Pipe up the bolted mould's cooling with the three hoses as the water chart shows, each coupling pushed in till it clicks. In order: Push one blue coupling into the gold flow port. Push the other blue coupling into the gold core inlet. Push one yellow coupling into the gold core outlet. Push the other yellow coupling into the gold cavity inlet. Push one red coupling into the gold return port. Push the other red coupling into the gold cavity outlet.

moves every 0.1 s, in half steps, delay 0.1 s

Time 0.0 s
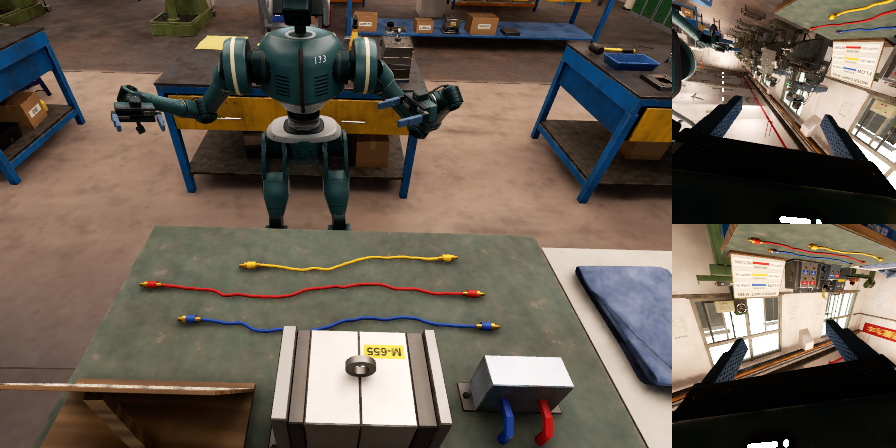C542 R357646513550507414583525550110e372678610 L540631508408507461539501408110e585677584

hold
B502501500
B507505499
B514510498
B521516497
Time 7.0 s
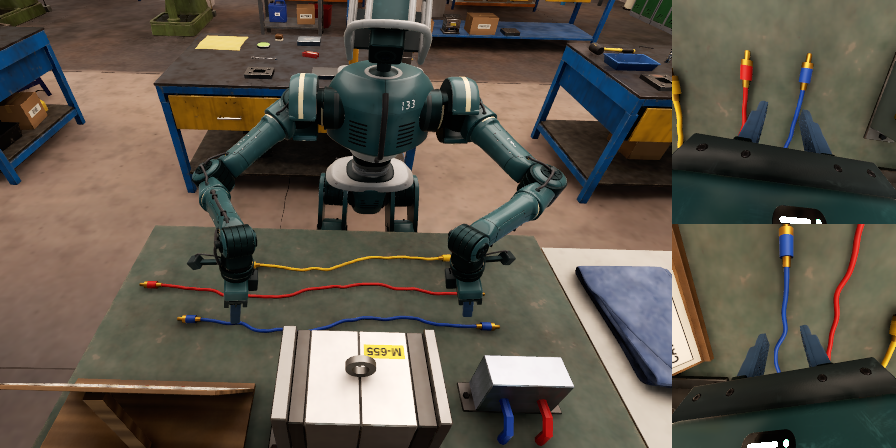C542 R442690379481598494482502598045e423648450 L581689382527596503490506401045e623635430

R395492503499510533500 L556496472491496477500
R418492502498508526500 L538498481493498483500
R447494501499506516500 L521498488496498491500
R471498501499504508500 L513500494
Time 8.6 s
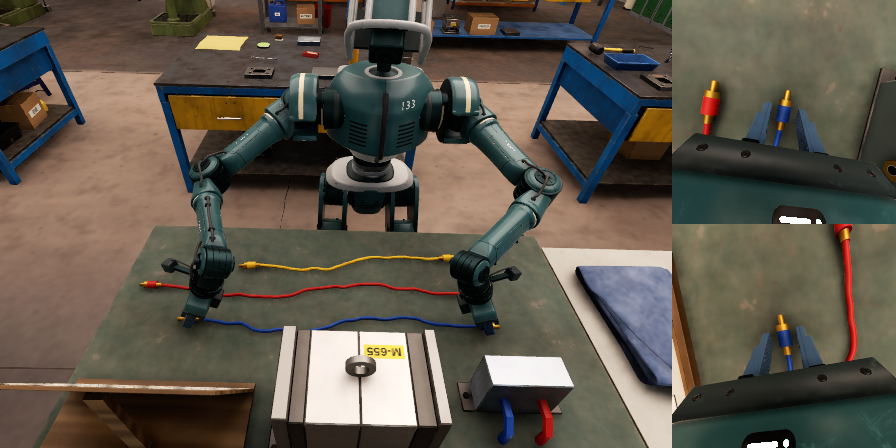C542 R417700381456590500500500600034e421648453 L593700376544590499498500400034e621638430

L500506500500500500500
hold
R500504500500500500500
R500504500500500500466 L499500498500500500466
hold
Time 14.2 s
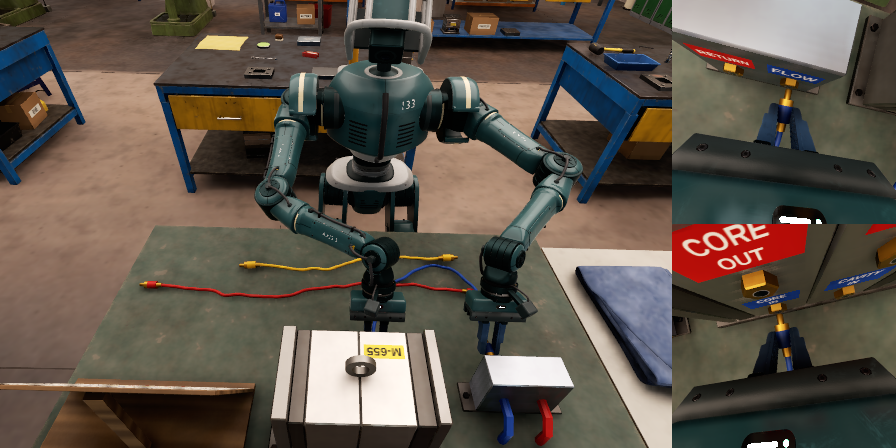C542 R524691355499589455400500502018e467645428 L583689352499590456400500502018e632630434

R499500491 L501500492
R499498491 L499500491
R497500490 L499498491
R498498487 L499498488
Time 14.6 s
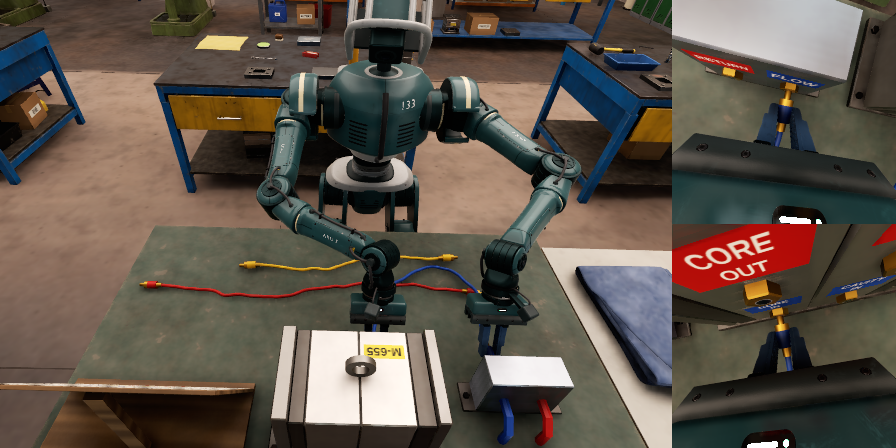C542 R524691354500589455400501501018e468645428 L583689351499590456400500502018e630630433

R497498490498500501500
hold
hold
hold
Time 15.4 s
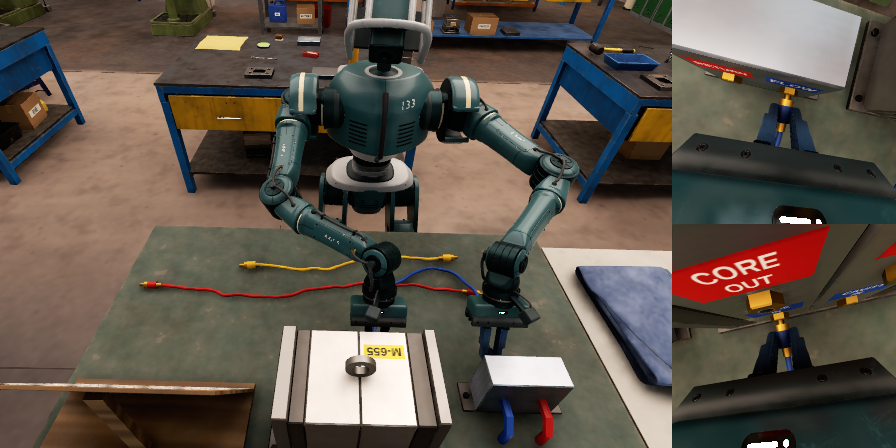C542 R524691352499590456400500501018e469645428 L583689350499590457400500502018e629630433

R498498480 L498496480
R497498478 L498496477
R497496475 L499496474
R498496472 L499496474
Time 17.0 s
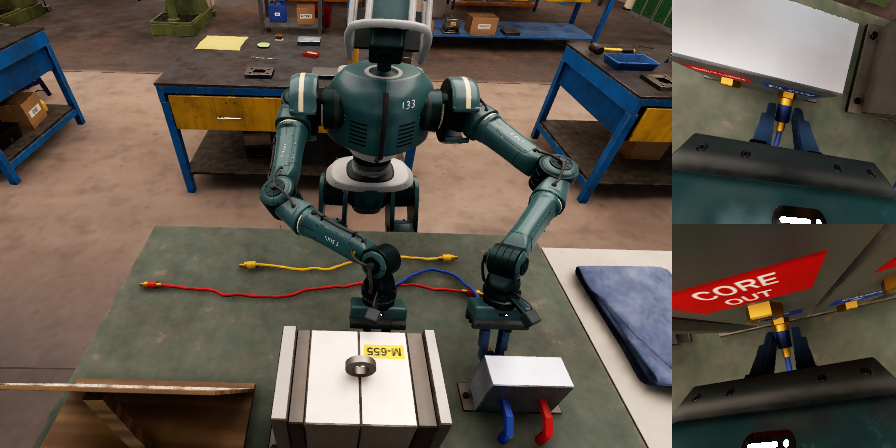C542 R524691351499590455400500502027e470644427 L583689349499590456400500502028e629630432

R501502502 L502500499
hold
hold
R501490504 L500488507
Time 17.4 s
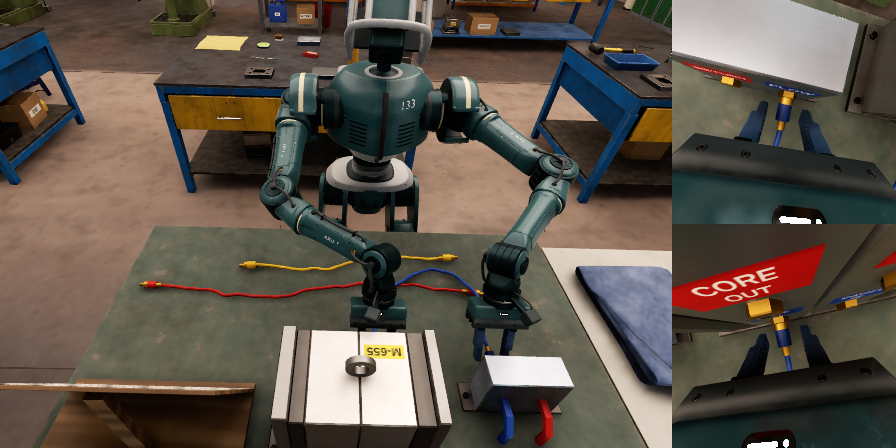C542 R524691351499589455400500502045e470645428 L583689349499590456400500502045e629630432

R500470514 L500464517
R495452528 L501448533500498500500
R483448542500502500500e457484501 L502448548500492500500
R471458545500512500500e452488505 L502466555500482500500
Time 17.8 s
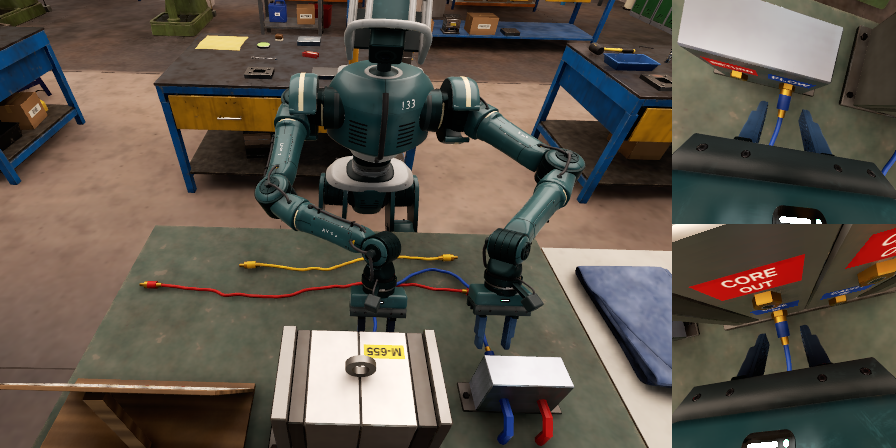C542 R523684355499589455400500502045e467643427 L583682354499590456400500501045e632627434

R460478543500524500500 L501484550500472500500
R452496543502530499500 L501500550503466500500
R443504548502534499500 L501504553503462500500
R437504552502534499500 L502504558501462502500
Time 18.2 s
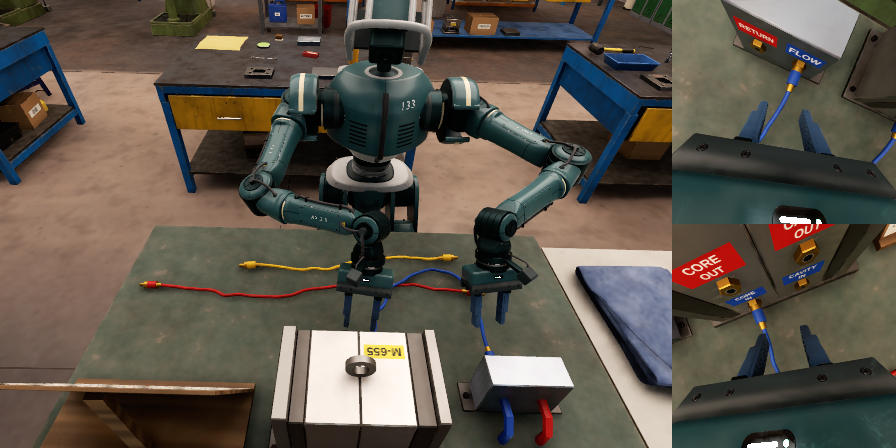C542 R514680365492589456402500518045e457643429 L583679364508590457402500481045e636625437

R435504553502534499500 L501504560501462502500
R435504553502534499500 L501504560503462500500
R435504553502534499500e453508523 L501504560503462500500
R436504555502534499500e454506525 L499506562501462502500
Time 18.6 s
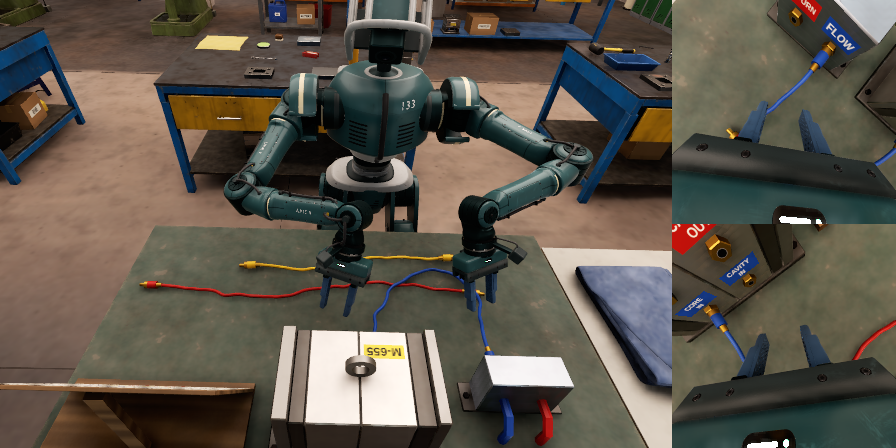C542 R501681376483590459409501542045e447646433 L584679377518590461411499455045e637625438

R436504555502534499500e454502525 L501506560501464502500
R436504555502534499500e451490525 L501506560503462500500
R435502553500534500500e444472525 L499504562503462500500
R435502553500534500500e444460525 L498504563502462499500
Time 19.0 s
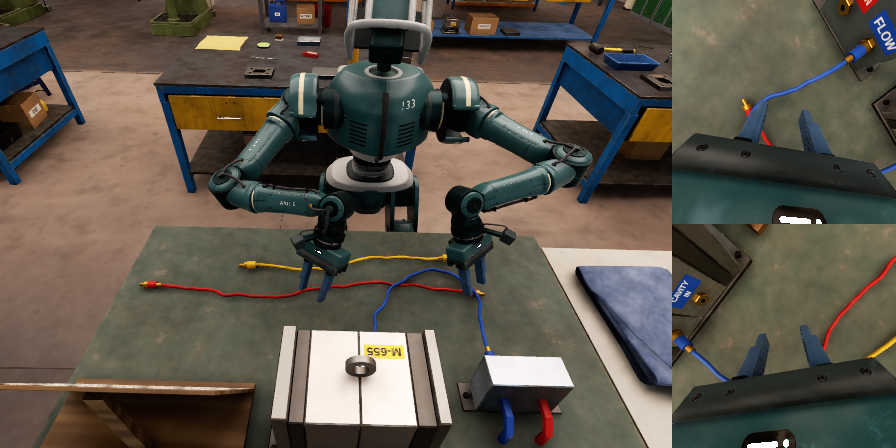C542 R487682387474590465422502562045e437646439 L584680390527591468426498433045e637626438

R438504554502534499500e448462527 L499504562502464499500e497498495
R438502554503534498500e450462530 L499504562501464502500e495488493
R436502555502534499500e451460532 L499504562501462502500e494482499
R436502555502532499500e453468538 L499506562503462500500e494480495
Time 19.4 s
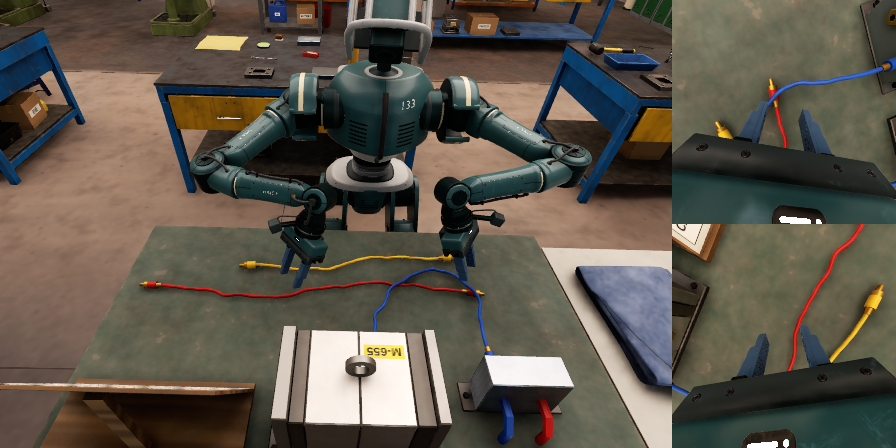C542 R474682398467591473439502580045e426638445 L583681403534591477446498416045e637626437

R439504556502532499500e456478541 L498506563503462500500e494478492
R439504556502534499500e460480543 L498504563501462502500e493478497
R439502556502534499500e459478546 L498504563501462502500e495480493
R439502553502534499500 L498504560501464502500e496478498
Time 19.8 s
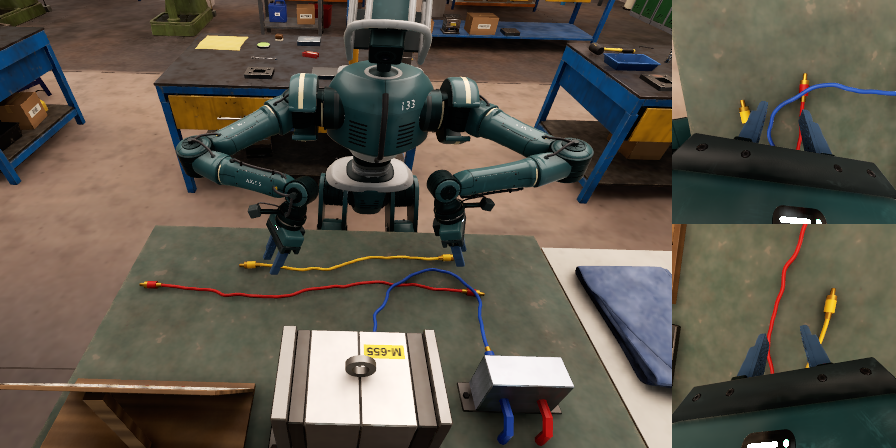C542 R461683410462591482460502592045e416633453 L583682416538591487471499404045e635621436

R441504552502534499500 L498506560503462500500e489478495
R447506547502530499500 L498504553503462500500e493478497
R457510540502526499500 L497506544501464502500e496484498
R469522529503518500500 L498516536501474502500e499502498
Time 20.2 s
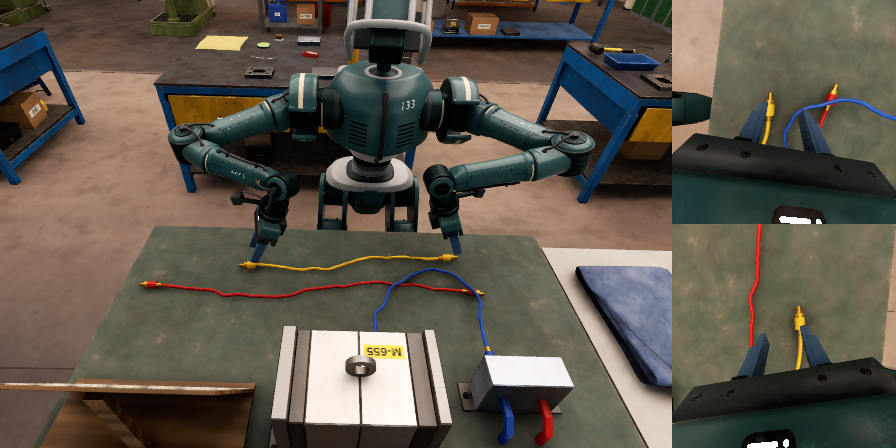C542 R449684420460591492482501598045e408630464 L582683427540592498497499400045e634617435

R480528517 L498530528e498514497
R489530508 L498536521
R495520503 L498526511
R500508500 L500510503500500500500
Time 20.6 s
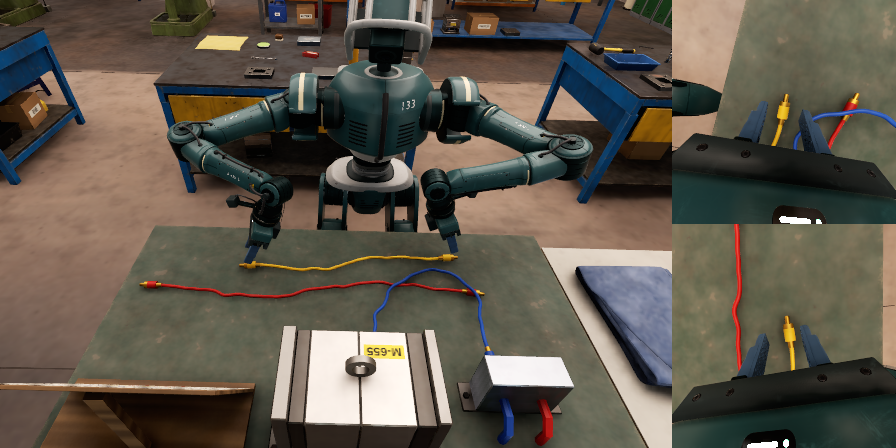C542 R446689423460591495487500599045e406631469 L582689433539592502506500400045e633619435

hold
hold
hold
R500522503500506500489 L499522496500498500489
R500544507498510501500 L499546491500496500500
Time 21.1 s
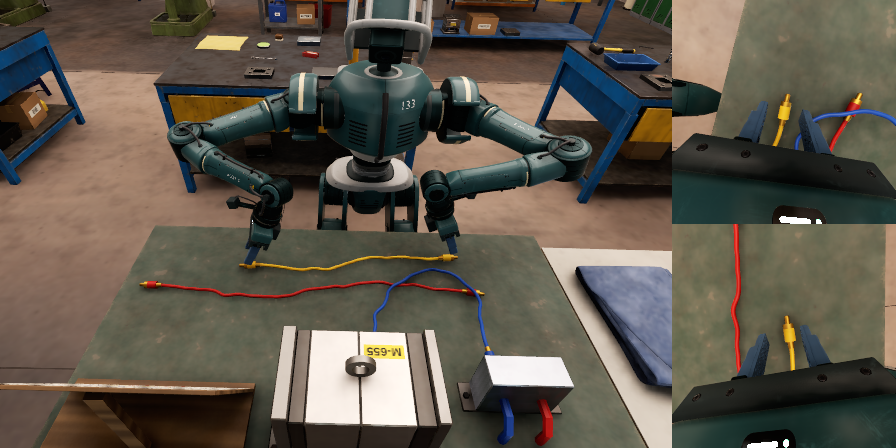C542 R446690423460591495487500599045e406632469 L582689433539592502506500400045e633619435

R500556507498508501500 L497558492
R499552506 L498554497
R498536501 L499538498
R500518500 L499522498
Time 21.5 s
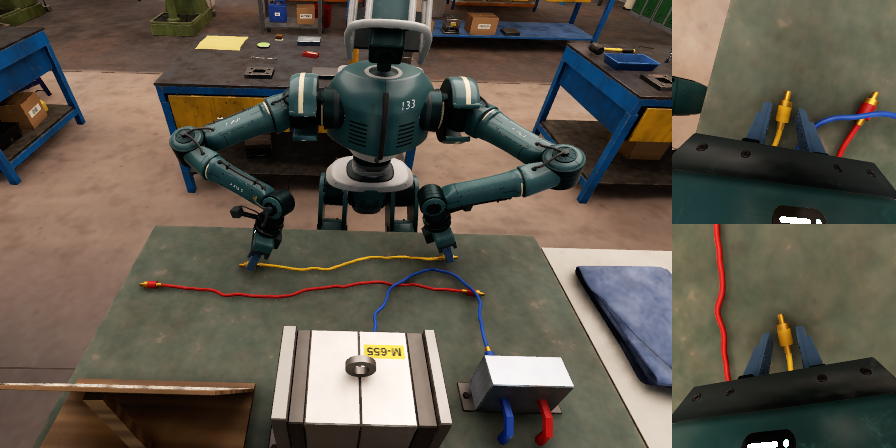C542 R446699425459591496492500600034e407635468 L582700432540592503508500400034e631625434

R500506500
hold
hold
R500506500502500499466 L500504500500500500466
hold
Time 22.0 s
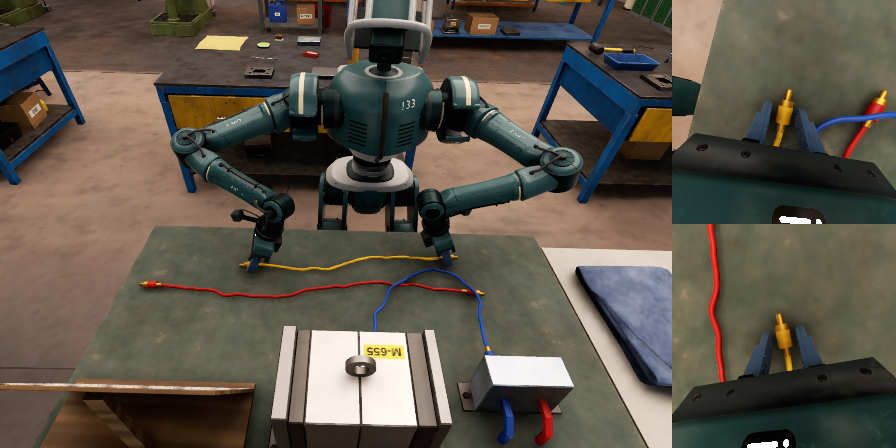C542 R446701425459591496492501600034e407636468 L582702432540592503507500400034e631627433

hold
hold
hold
hold
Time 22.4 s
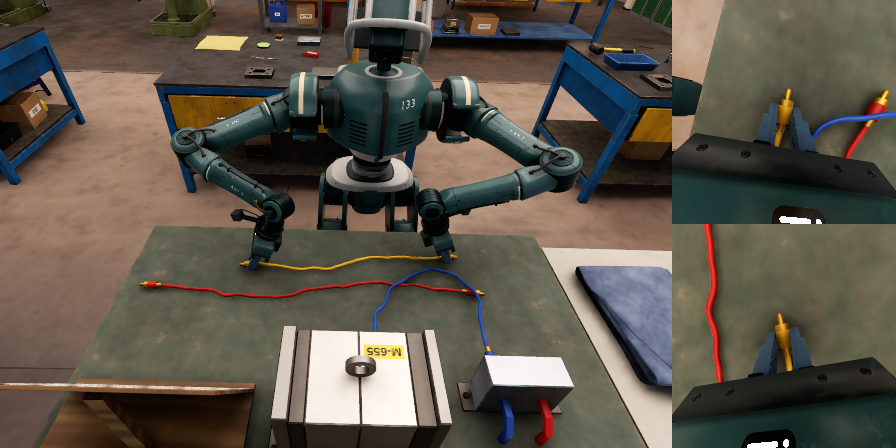C542 R446701425459591497492499600018e407636468 L582702432539592503507500400018e631627433

hold
hold
R501482494 L502478496
R506458491 L501448494
R517448486497494500500 L496420488500502500500
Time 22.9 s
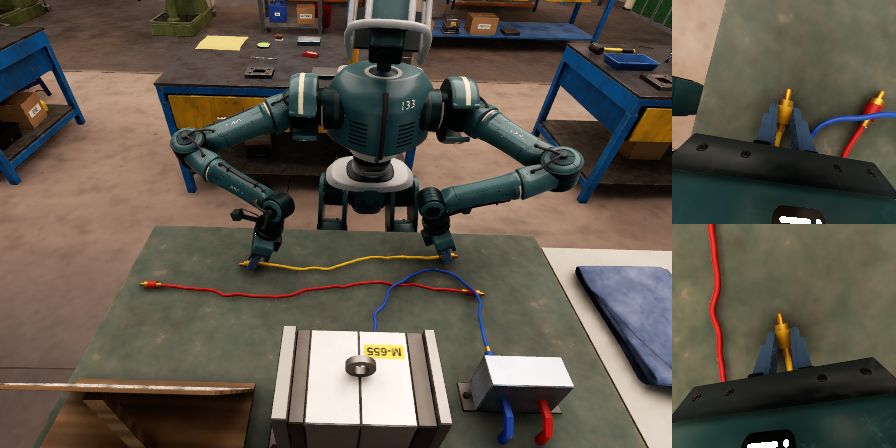C542 R446699424459591497492500600018e407636468 L582699431539592503508500400018e631626433

R528458478500484500500 L491416480500506500500
R534476469500474500500 L488440472500518500500
R536488465500470500500 L488470472500530500500e489474495
R542496463500466500500e520498466 L484484467500538500500e483480493
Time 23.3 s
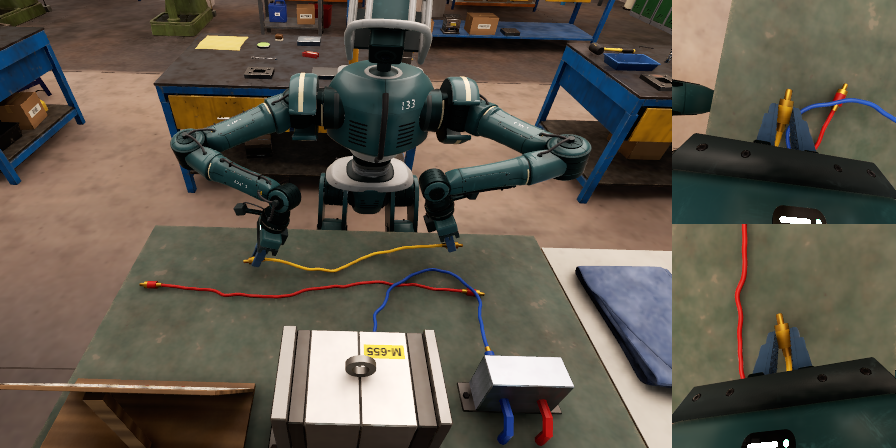C542 R451692419460591491479501598018e409634464 L580685427539592500499500400018e632618434

R546498460498464501500 L478486459500538500500
R548498457498464501500 L477488453500538500500
R549498458500464500500 L477488453500538500500
R550496457500466500500 L477488453498538501500
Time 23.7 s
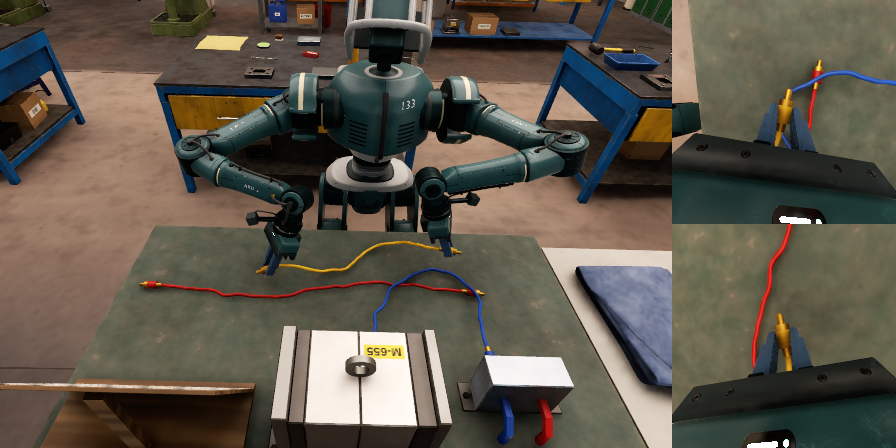C542 R461691411463591481455501590018e414635457 L575682418538592489471500404018e628615432

R550498457500466500500 L475488454498538501500
R550498457498464501500 L474486452500540500500
R549498458498464501500 L474486452500540500500
R549498458500464500500e526492472 L477486453500538500500
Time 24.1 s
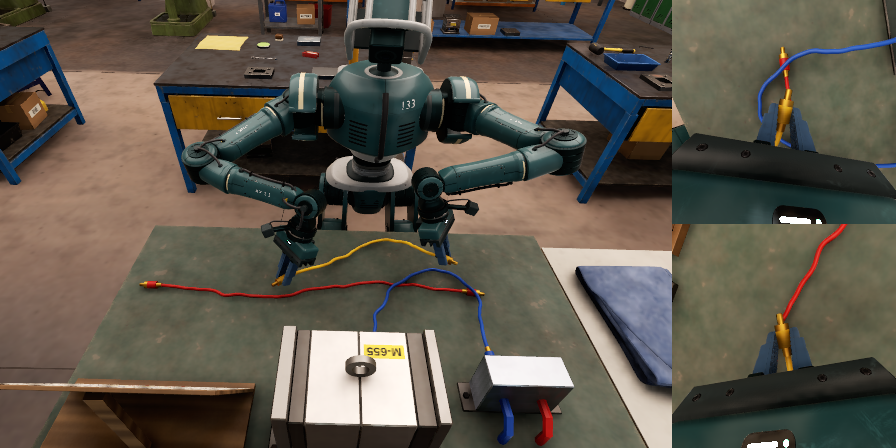C542 R472691402469591472434501575018e420635450 L570679408533592479446500416018e625613431

R549498458500466500500 L475488454498538501500
R549496458500466500500 L475488454498538501500
R550498460500464500500 L475488454498538501500
R552496459500464500500 L474486452500538500500
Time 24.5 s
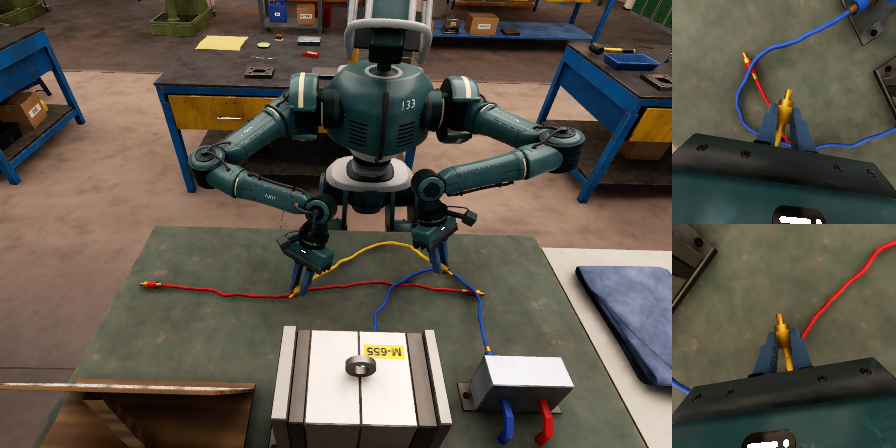C542 R482690394477591465418500557018e425634444 L565677399526592470425500434018e623611430

R552496459498464501500 L472486454500538500500
R552496459497466500500 L473486455500538500500
R550498460500466500500 L473486455498540501500
R550498460500464500500 L473486455498540501500
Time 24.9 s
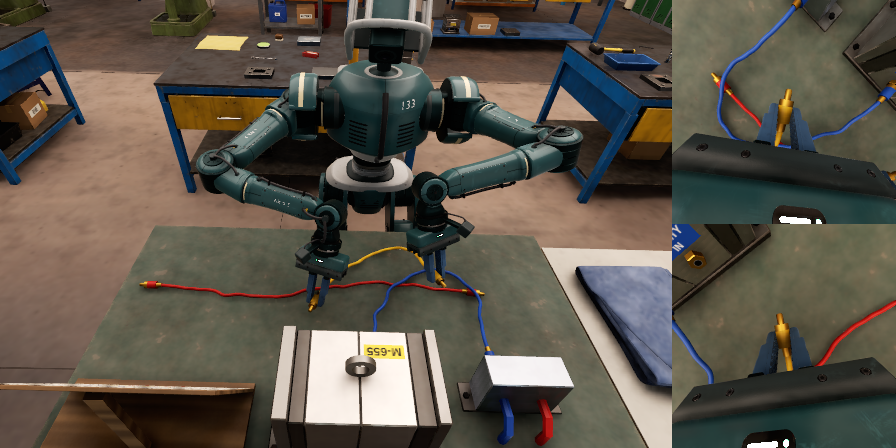C542 R492690385486591460406501534018e431634439 L560674389517592465410500457018e622610429

R548498461500464500500 L474488457498538501500
R540498467500466500500e520492486 L476488458500538500500
R531500468500468500500e515490490 L478490462500538500500
R525504448500478500500 L481492462500536500500
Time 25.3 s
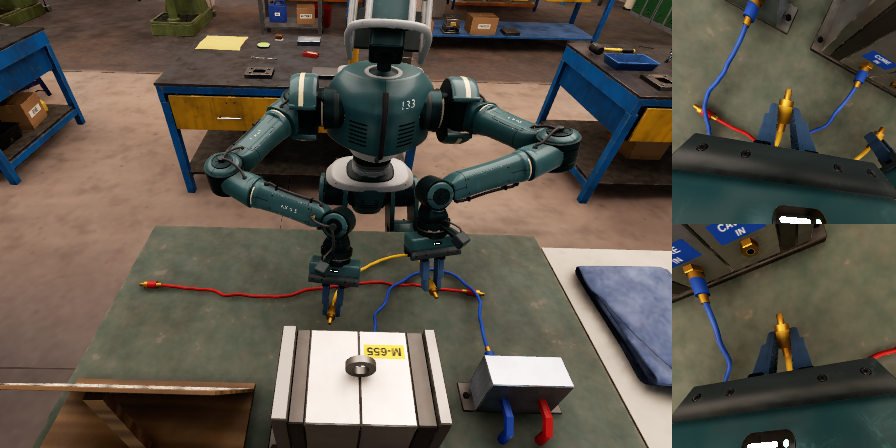C542 R502690378496591458400500509018e437634436 L555672380506592461401500484018e621610429

R522510428 L481496459498530501500
R514512429 L484504450
R505510445 L489510446500506500500
R499504467497500500500 L495510462
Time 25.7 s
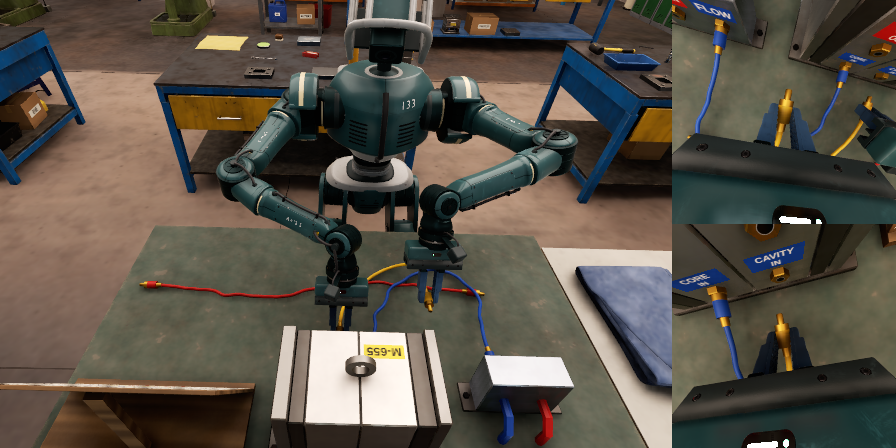C542 R506692364499591458400500502018e444634432 L551672371499592461400500501018e618611428

R498502484 L498506480
L500502493
R499500498
hold
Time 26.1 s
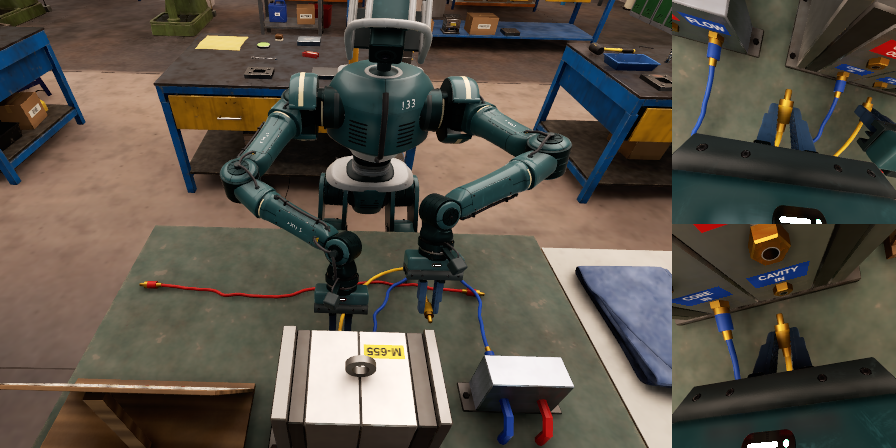C542 R506692361500590457400501502018e447635431 L551673367499592460400500501018e615613426

hold
R500500500
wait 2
R492494496
R487488492503500500500
R486488488
R492492486
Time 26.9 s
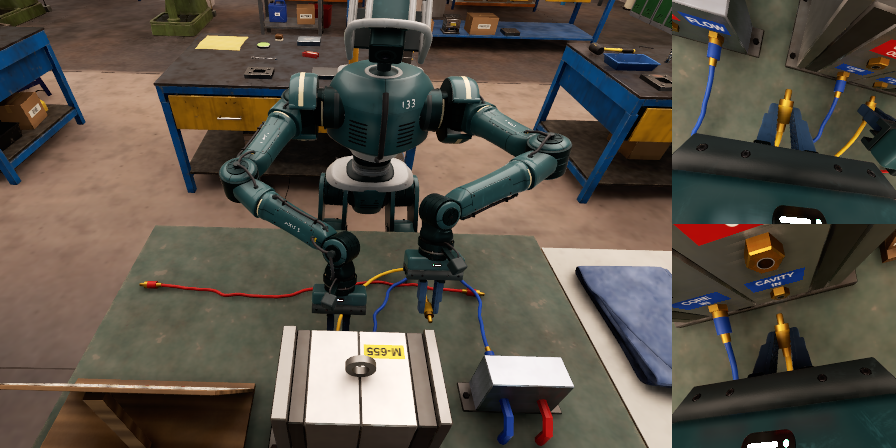C542 R504691360499591458400500502018e446634431 L551673367499592460400500501018e615613426

R495498486
R496502488
R496506488
R497506490
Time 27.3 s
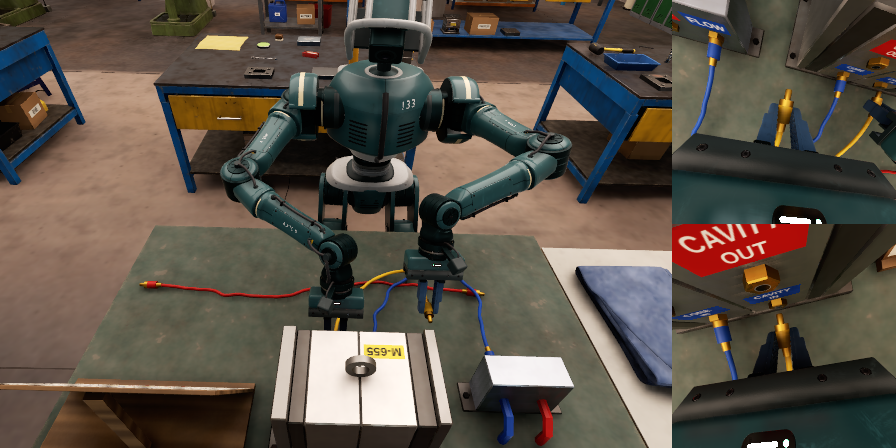C542 R503691357499591458400500502018e447634430 L551673367499592460400500501018e615613426

R499504491
R500502493
R501500492
R501500492
